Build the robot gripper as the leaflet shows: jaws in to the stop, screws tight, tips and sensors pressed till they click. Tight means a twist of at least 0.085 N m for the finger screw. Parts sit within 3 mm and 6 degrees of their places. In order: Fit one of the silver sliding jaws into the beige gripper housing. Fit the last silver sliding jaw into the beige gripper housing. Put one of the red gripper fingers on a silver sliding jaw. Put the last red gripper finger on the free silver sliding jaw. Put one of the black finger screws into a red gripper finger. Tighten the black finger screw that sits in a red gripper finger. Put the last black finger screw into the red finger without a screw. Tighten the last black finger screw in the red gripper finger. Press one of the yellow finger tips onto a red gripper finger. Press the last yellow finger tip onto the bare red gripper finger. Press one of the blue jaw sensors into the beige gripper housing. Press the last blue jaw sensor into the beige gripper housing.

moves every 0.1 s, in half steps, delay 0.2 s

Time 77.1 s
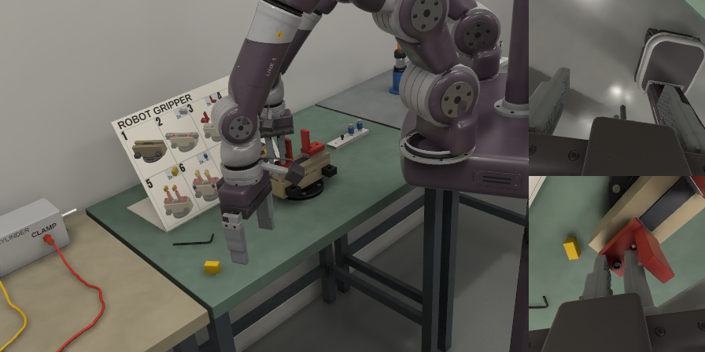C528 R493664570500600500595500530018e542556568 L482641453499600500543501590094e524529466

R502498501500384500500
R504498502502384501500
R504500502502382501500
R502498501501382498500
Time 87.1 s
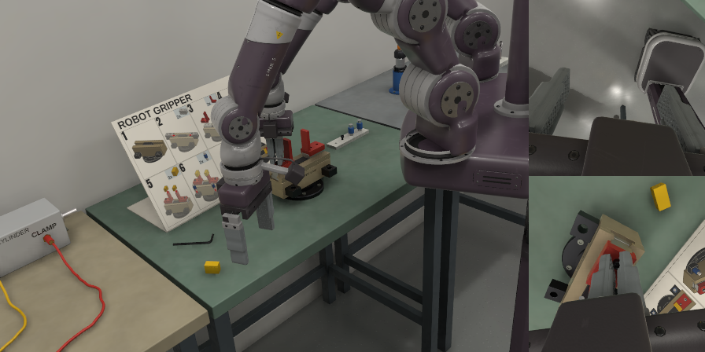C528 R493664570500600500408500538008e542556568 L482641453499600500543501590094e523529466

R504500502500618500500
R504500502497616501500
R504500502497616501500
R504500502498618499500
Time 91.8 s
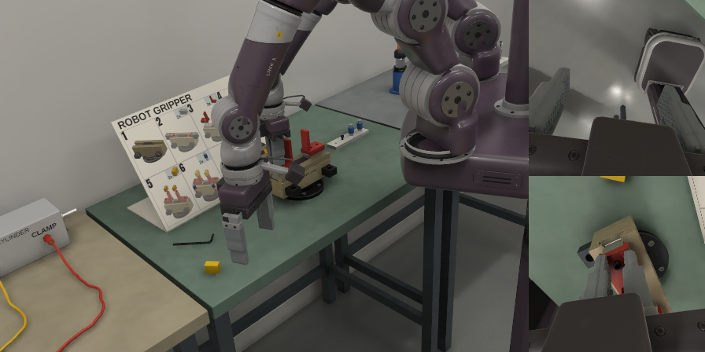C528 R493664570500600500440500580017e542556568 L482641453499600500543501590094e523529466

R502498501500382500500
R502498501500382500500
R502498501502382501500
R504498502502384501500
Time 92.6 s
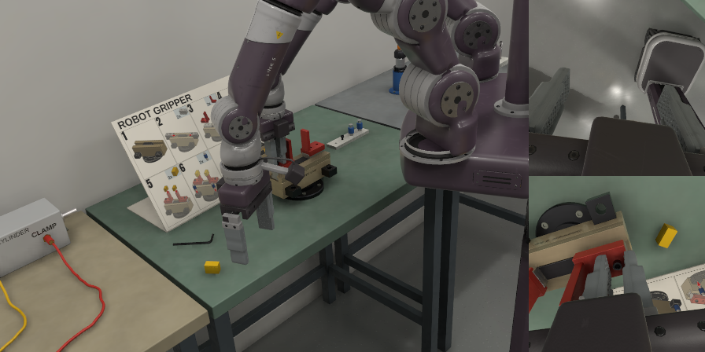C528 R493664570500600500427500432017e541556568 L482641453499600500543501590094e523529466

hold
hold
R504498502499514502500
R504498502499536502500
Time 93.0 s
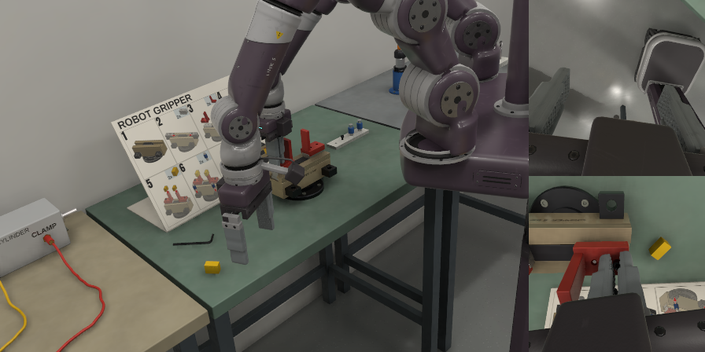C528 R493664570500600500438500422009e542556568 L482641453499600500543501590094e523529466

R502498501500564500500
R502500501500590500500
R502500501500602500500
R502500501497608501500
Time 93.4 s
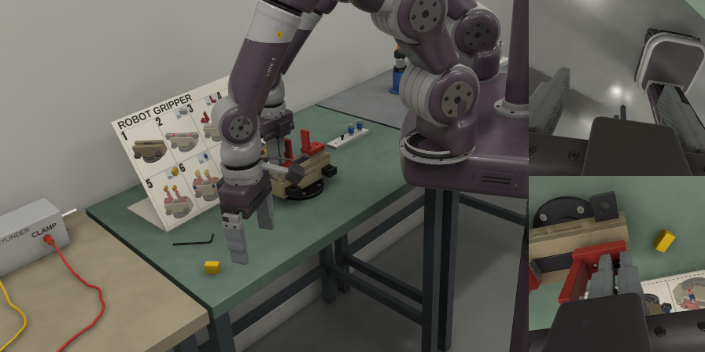C528 R493664570500600500415500448009e542556568 L482641453499600500543501590094e523529466

R502500501497608501500
R502500501500608500500
R502500501500608500500
R503500499499608502500
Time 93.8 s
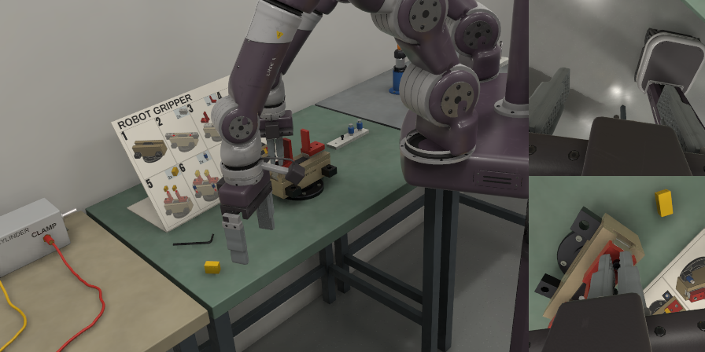C528 R493664570500600500403500525009e541556568 L482641453499600500543501590094e523529466

R504500500497608501500
R504500502498608499500
R504500502498608499500
R504500502500608500500
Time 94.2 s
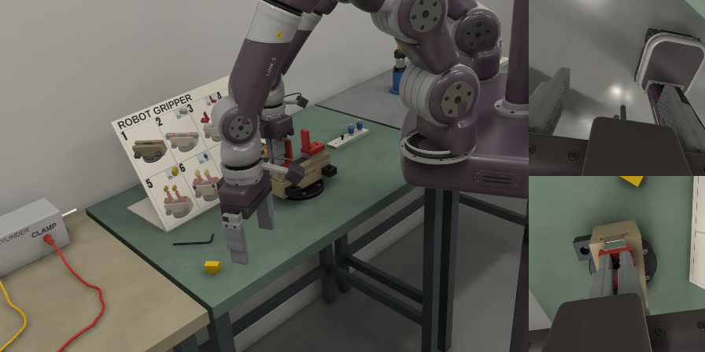C528 R493664570499600501442499582009e542556568 L482641453499600500543501590094e523529466

R502500501499608502500
R502500501497608501500
R502500501497608501500
R503500499498608499500
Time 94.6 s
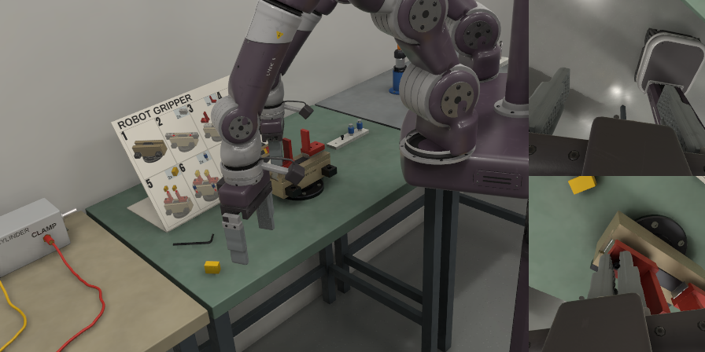C528 R493664570500600501529499596009e541556568 L482641453499600500543501590094e523529466

R504500500500608500500
R504500500499608502500
R504500502499608502500
R504500502498608499500
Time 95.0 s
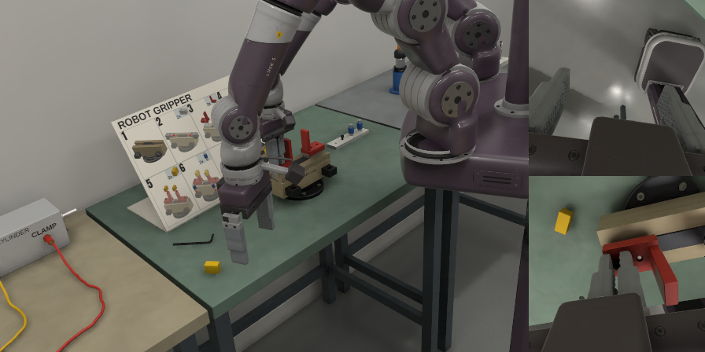C528 R493664570501600501589499546009e541556568 L482641453499600500543501590094e523529466

R504500502498608499500
R504500502499608502500
R504500502499608502500
R504500502500608500500
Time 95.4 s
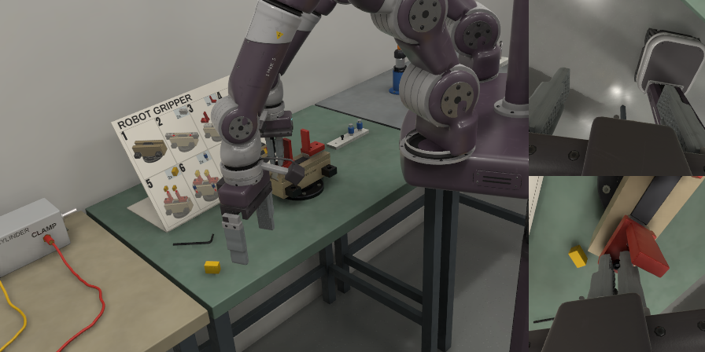C528 R493664570501600500594499467009e541556568 L482641453499600500543501590094e523529466

R504500502500594500500
R503500499500572500500
R503500499500544500500
hold
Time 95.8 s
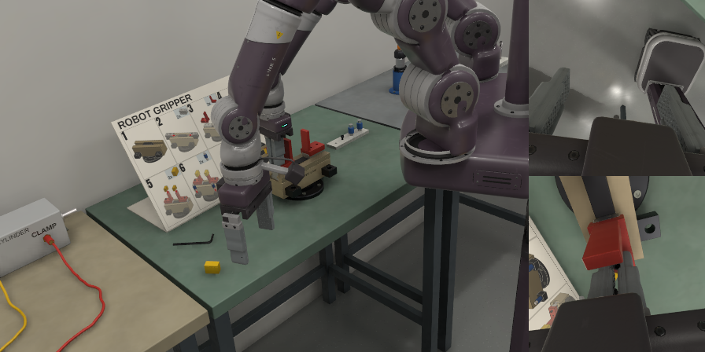C528 R493664570500600500554500416009e541556568 L482641453499600500543501590094e523529466

hold
R502500501500500500515
R502500501500500500509
hold
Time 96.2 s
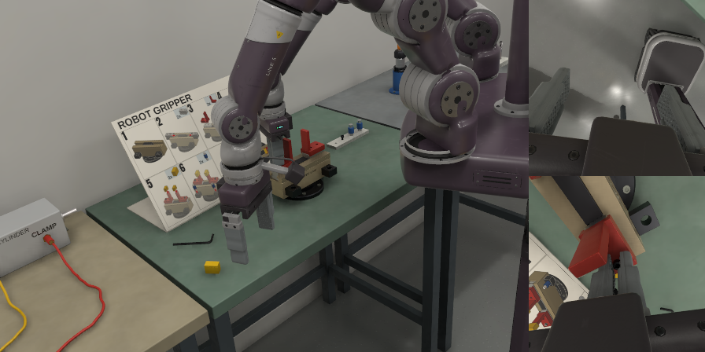C528 R493664570500600500536500407009e541556568 L482641453499600500543501590094e523529466

R502496501500484500500
R504496502500462500500
R504496502500434500500
R504498500500406500500
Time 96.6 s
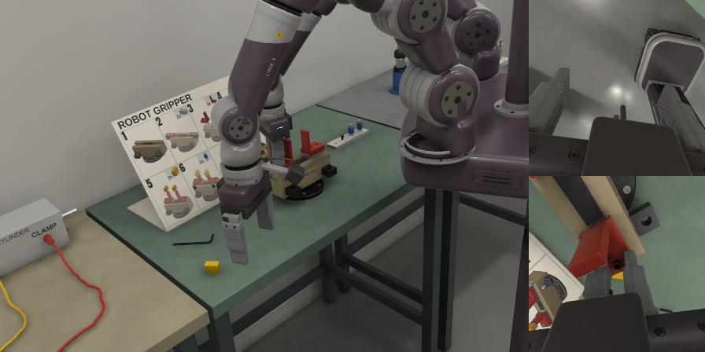C528 R493664570500600500543500410018e541556568 L482641453499600500543501590094e523529466

R502498501500392500500
R502498501500388500500
R502498501500388500500
R504498502500386500500
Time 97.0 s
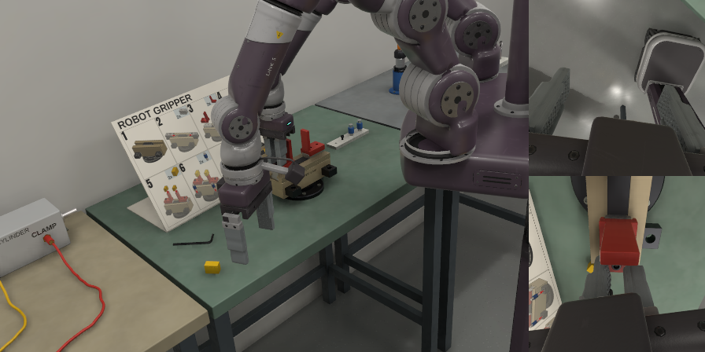C528 R493664570500600500591500458018e541556568 L482641453499600500543501590094e523529466

R504498502500386500500
R502498501500388500500
R502498501500388500500
R502498501502388501500
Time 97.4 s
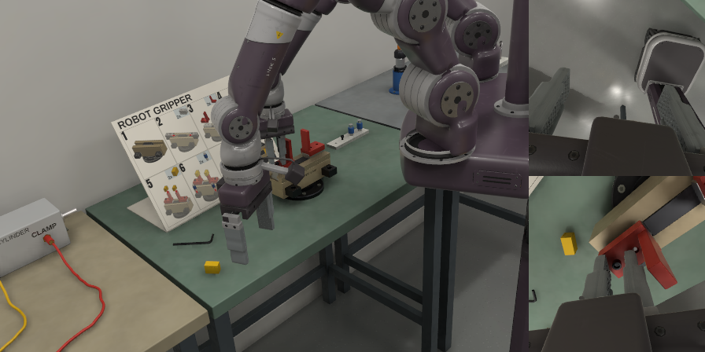C528 R493664570500600500592500540018e541556568 L482641453499600500543501590094e523529466

R504498502502388501500
R504498502500388500500
R502498501501388498500
R502498501502388501500
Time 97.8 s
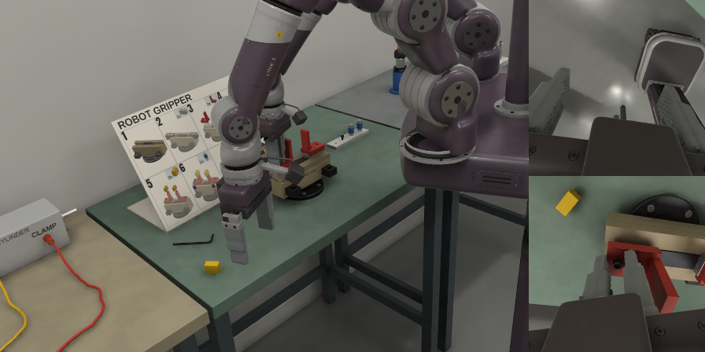C528 R493664570500600500531500595018e541556568 L482641453499600500543501590094e523529466

R502498501502386501500
R502498501500388500500
R502498501500388500500
R504500502502388501500
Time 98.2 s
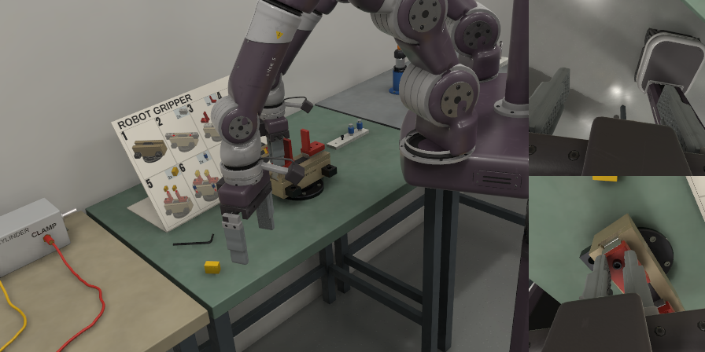C528 R493664570500600500450499587018e541556568 L482641453499600500543501590094e523529466

R504500502502402501500
R503498499500426500483
R502498501500454500500
hold
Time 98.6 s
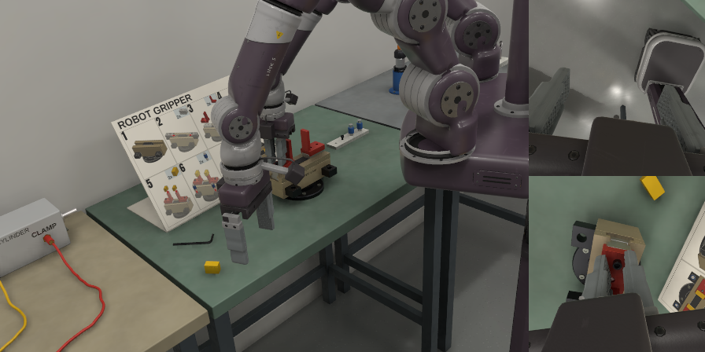C528 R493664570500600500404500529018e541556568 L482641453499600500543501590094e523529466

R504498502500496500500
hold
R502498501500514500500
R502498501500536500500
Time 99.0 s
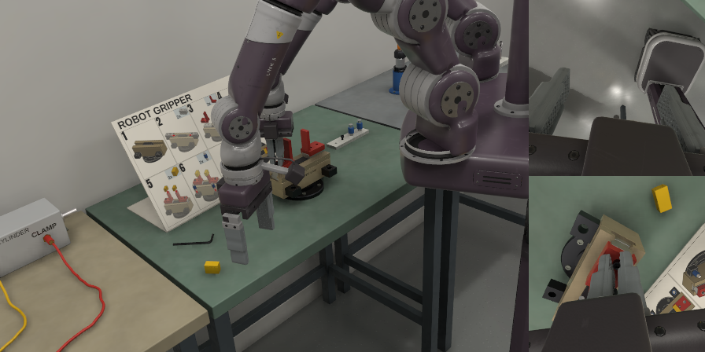C528 R493664570500600500401500515009e541556568 L482641453499600500543501590094e523529466

R502498501500562500500
R504498502500588500500
R504498502500602500500
R504498502500604500500
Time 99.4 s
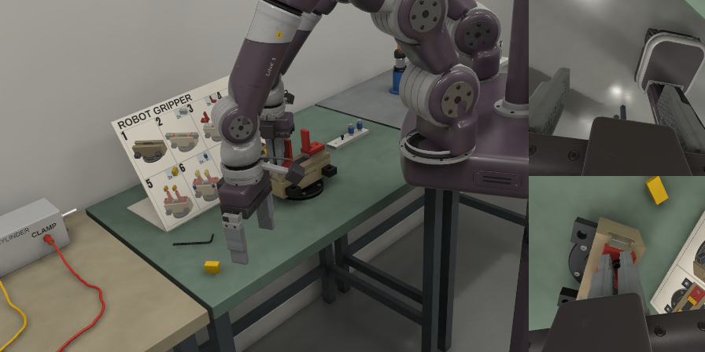C528 R493664570500600500412500548009e541556568 L482641453499600500543501590094e523529466

R504498502499606502500
R504498500499604502500
R504498500498606499500
R502498501498606499500
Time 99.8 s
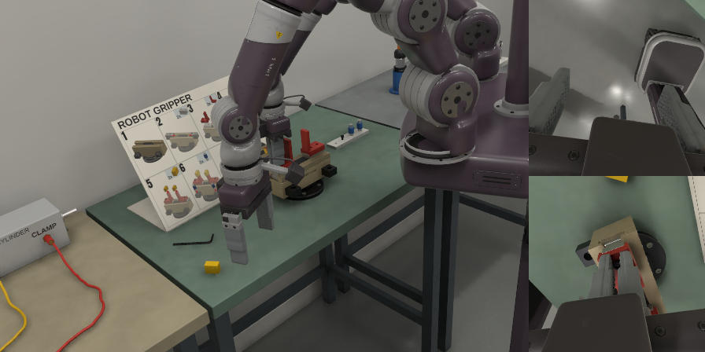C528 R493664570500600501471499596009e541556568 L482641453499600500543501590094e523529466

R502498501497606501500
R503498499499608502500
R504498500499606502500
R502498501497604501500
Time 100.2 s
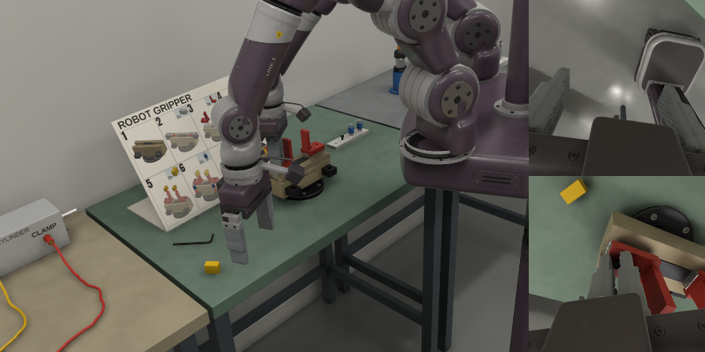C528 R493664570500600501548499588009e541556568 L482641453499600500543501590094e523529466

R502498501497606501500
R503498499500606500500
R504498500500594500500
R504498500499570502500
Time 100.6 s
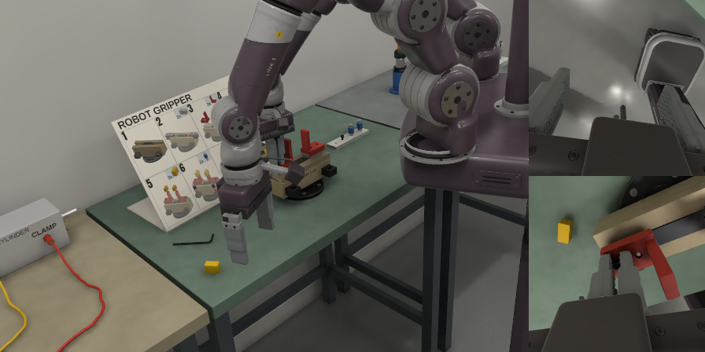C528 R493664570501600500596499528009e541556568 L482641453499600500543501590094e523529466

R504498500499558502500
R502498501498558499500
R502498501498562499500
R503498499499562502500
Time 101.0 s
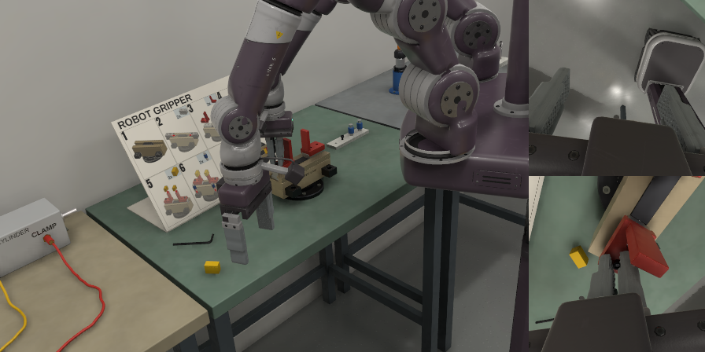C528 R493664570500600500597500475009e541556568 L482641453499600500543501590094e523529466

R504498500499562502500
R504498500500562500500
R504498502500546500500
R504498502500522500500
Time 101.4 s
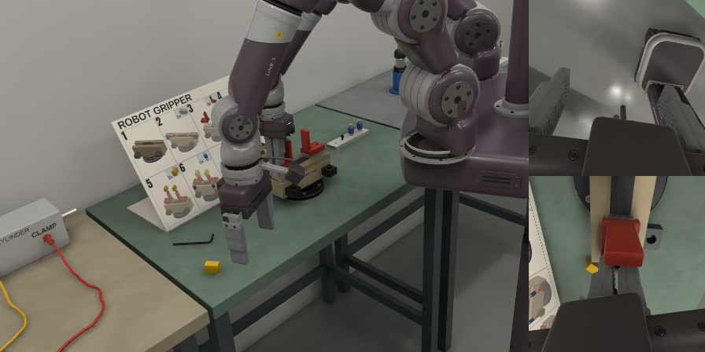C528 R493664570500600500575500434009e541556568 L482641453499600500543501590094e523529466

R504498500
hold
R504498500498500499515
R504498500498500499508
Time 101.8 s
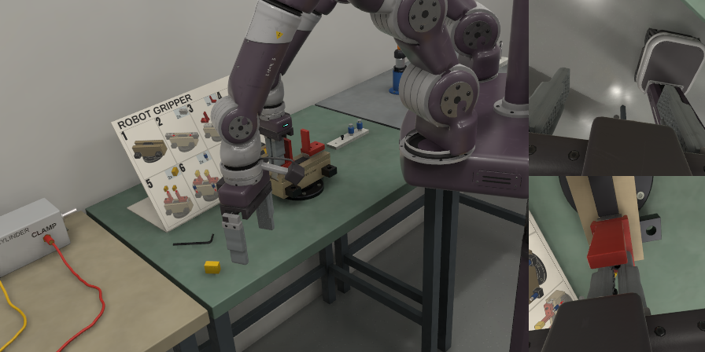C528 R493664570500600500564500424009e541556568 L482641453499600500543501590094e523529466

hold
R502498501500488500500
R501498503500472500500
R502498501500462500500
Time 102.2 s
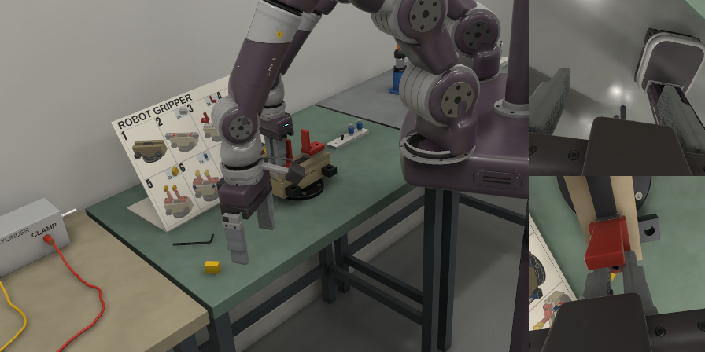C528 R493664570500600499565499424017e541556568 L482641453499600500543501590094e523529466

R502498501500458500483
R502498501500468500500
R504498502500486500500
R504498502500508500500
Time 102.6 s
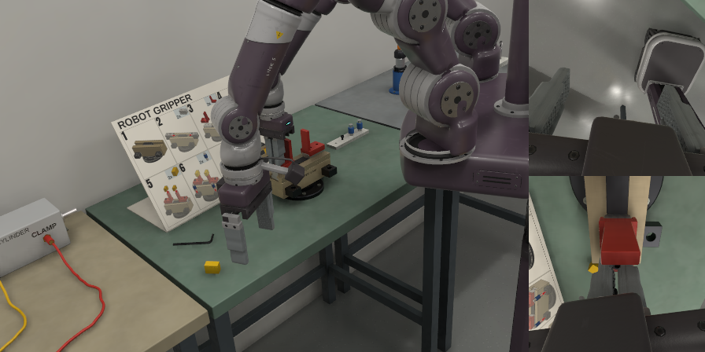C528 R493664570501600499581499442008e541556568 L482641453499600500543501590094e523529466

R504498502500530500500
R504498500500544500500
R504498500500548500500
R504498500500536500500
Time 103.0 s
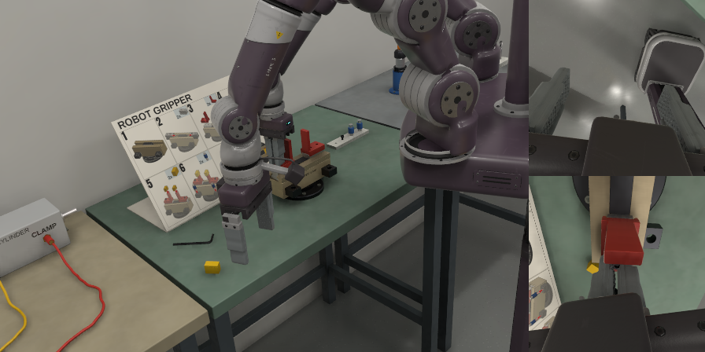C528 R493664570501600500577499436008e541556568 L482641453499600500543501590094e523529466

hold
hold
R504498500500502500515
R504498500500502500511
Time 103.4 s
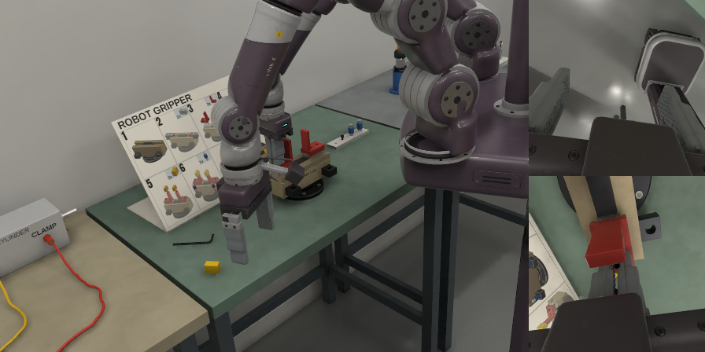C528 R493664570500600500562500422008e541556568 L482641453499600500543501590094e523529466

hold
hold
hold
R502484501
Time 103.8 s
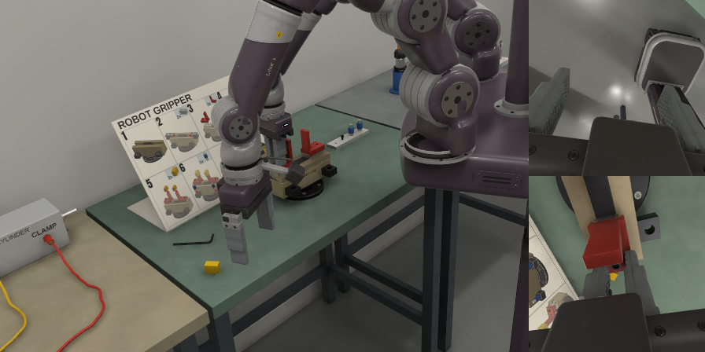C528 R493664570500600500562500421019e541556568 L482641453499600500543501590094e523529466

R502460501
R503430503500486500500
R508404508500466500500
R516408533500450500500
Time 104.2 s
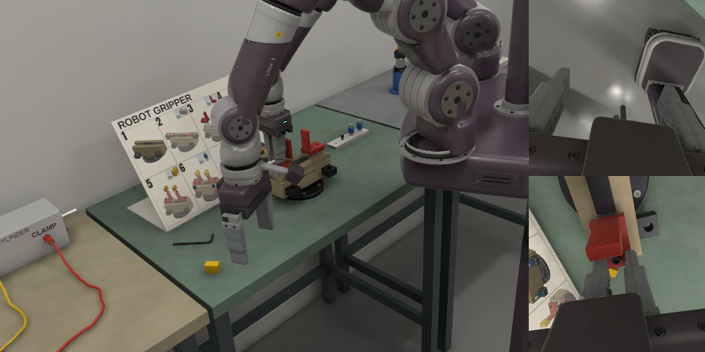C528 R493660570500600500562500421019e543553568 L482641453500600500543501590094e523529466

R527434567500442500500
R536474592500442500500
R539506605501450498500
R541524605501456498500
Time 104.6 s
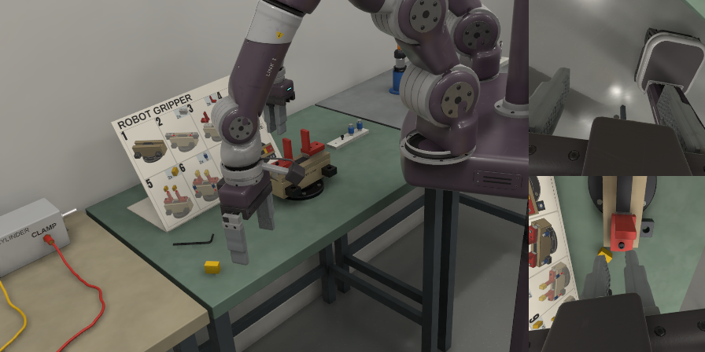C528 R497643579499600500586500450019e552541574 L482641452499600500543500590094e523529466

R544532604501456498500
R549532602502456501500
R556532601502456501500
R562532597503456499500
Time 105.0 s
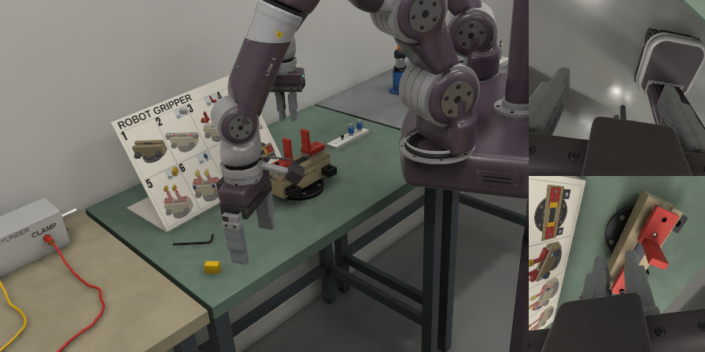C528 R505648601500600499598500481019e554543586 L482641453499600500543500590094e523529466

R568534593503456499500
R573534587503458499500
R577532582503458499500
R581532579502458501500
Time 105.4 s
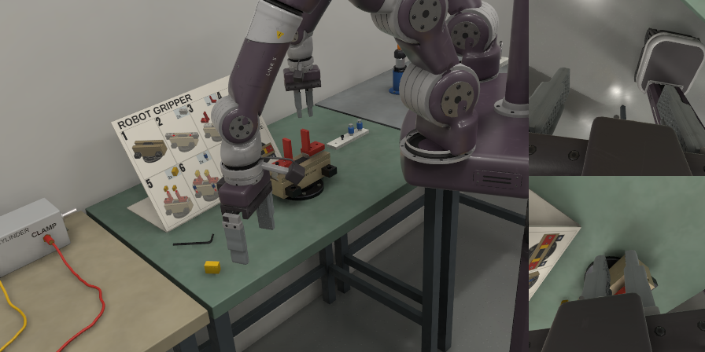C528 R518655621500600499599500513019e558545598 L482641453499600500543501590094e523529466

R584534578502462501500
R579542574503460499500
R570554568503450499500
R551562549503456499500
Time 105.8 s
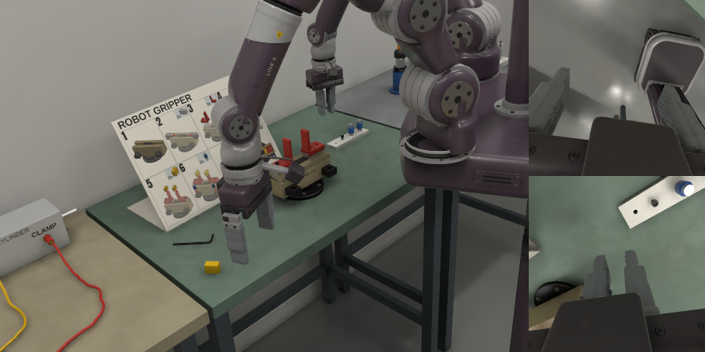C528 R532661635499600499592501538019e564548607 L482641453499600500543500590094e523529466

R523562521503472499500
R507546505503486499500
R503522499
hold
